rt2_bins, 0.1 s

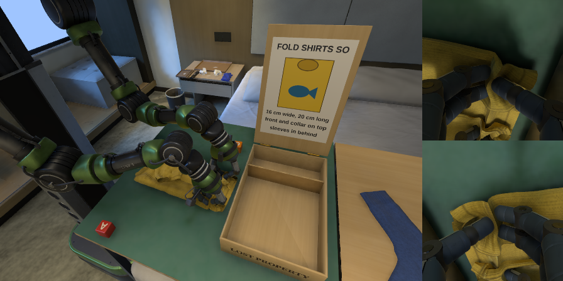R 641 -28 19, 1 10 -99, -99 14 1, 0, tips 0 -7 140, 12 10 143, -12 11 144. L 648 76 20, -1 -11 -99, 100 0 -1, 0, tips 0 7 140, 12 -10 144, -12 -10 143. Base. Camera 816 -364 607, -31 68 -66, 93 36 -7

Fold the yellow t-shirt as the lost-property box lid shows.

0 127 128 128 128 128 128 255 128 128 128 128 127 128 128 127 128 127 128 128 128 128 128 255 128 127 127 128 129 127 128 128 128 128 128 128
